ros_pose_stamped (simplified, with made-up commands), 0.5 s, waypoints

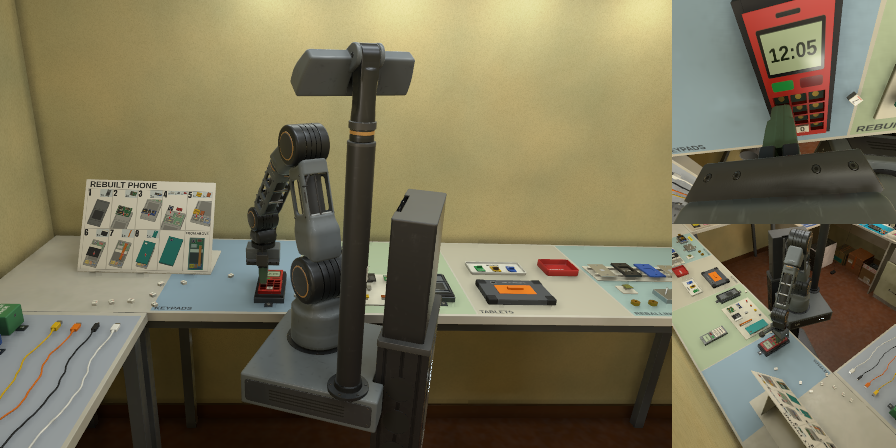R 300 -208 57, 0 0 -100, -95 -32 0, 0. Base. Camera -260 1043 735, 25 -90 -35, -96 -28 4
pose: {position: {x: 0.3001, y: -0.2076, z: 0.0566}, orientation: {x: -0.813, y: 0.583, z: -0.002, w: 0.000}}
gripper: {position: 0.0000}
base: {forward: 0.0000, left: 0.0000, turn_left: 0.000}

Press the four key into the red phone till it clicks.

pose: {position: {x: 0.3001, y: -0.2076, z: 0.0463}, orientation: {x: -0.813, y: 0.583, z: -0.003, w: 0.000}}
